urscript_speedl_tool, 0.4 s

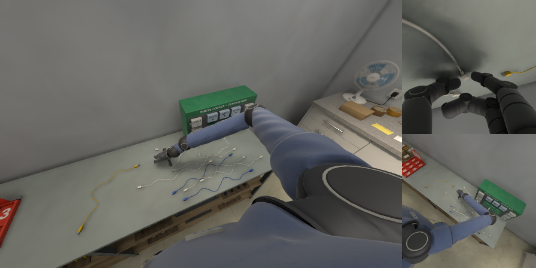R -328 892 566, -61 74 27, -71 -36 -61, 0, tips 0 -28 170, 15 13 178, -15 -25 119. Base. Head -24 47. Camera 926, 0 73 68, 100 0 0

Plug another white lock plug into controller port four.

speedl(in_tool([0.009, -0.007, 0.013, 0.00, 0.00, 0.00]), a=5)
rq_move(254)
set_thumb([0.000, 0.000, 0.000])
set_index([0.000, 0.000, 0.000])
set_middle([0.000, 0.000, 0.000])
set_base([0.000, 0.000, 0.000])
set_head([0.00, 0.00])
